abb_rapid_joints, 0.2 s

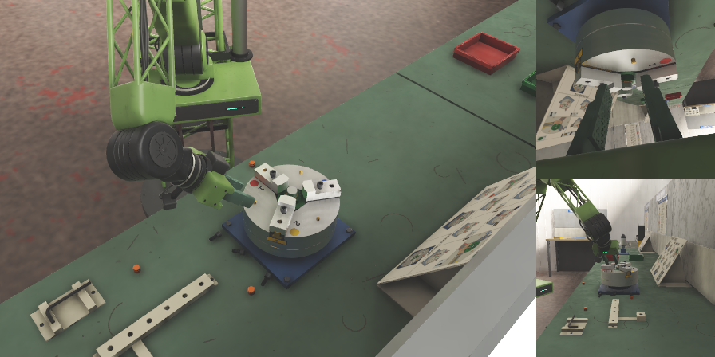R joints 7 32 100 43 72 40, 790 69 161, -16 67 -72, -95 -31 -8, 37. Torso joints 567. Base. Camera 1393 -28 838, -68 16 -72, 20 98 2
MoveAbsJ [6.9,31.8,100.4,43.0,72.2,40.1], vmax, fine, tool0;
g_MoveTo 37.2;
Set_torso [567.4];
Set_base [0.0,0.0,0.0];

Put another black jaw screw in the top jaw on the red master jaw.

MoveAbsJ [6.2,37.1,92.2,33.2,82.0,36.5], vmax, fine, tool0;
g_MoveTo 40.0;
Set_base [0.1,-0.2,0.0];
